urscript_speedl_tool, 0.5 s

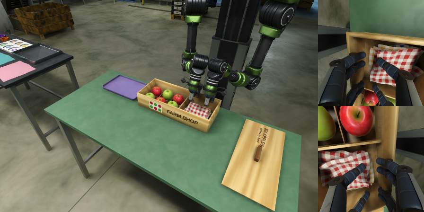R 213 681 898, 14 96 22, 51 -26 82, 24, tips 0 -21 145, 12 20 147, -12 20 146. L 292 680 849, 14 96 22, -51 26 -82, 24, tips 0 21 145, 12 -20 147, -12 -20 146. Base. Camera 772, 0 64 77, 100 0 0

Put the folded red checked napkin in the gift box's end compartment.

speedl(in_tool([0.000, -0.001, -0.003, 0.00, 0.00, 0.00]), a=5) # right
rq_move(194) # right
set_thumb([0.000, -0.008, 0.000]) # right
set_index([0.000, 0.007, 0.001]) # right
set_middle([0.000, 0.007, 0.000]) # right
speedl(in_tool([0.000, -0.001, -0.013, -0.03, 0.00, -0.02]), a=5) # left
rq_move(206) # left
set_thumb([0.000, 0.000, 0.000]) # left
set_index([0.000, 0.000, 0.000]) # left
set_middle([0.000, 0.000, 0.000]) # left
set_base([0.000, 0.000, 0.000])
